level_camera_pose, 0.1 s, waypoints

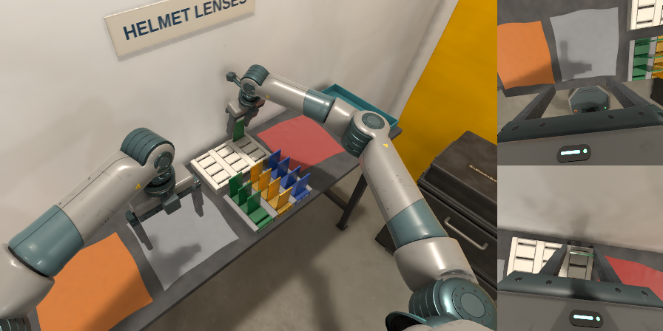R -32 739 819, -22 94 27, 77 0 64, 64. L -170 641 356, 0 100 0, 77 0 64, 128. Base. Camera 829, 1 76 65, 100 -1 0
R492685455478594527577500564064 L458660339500600500577500564128 B500500500

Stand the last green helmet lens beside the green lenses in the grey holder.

R492685455478594526577500564064
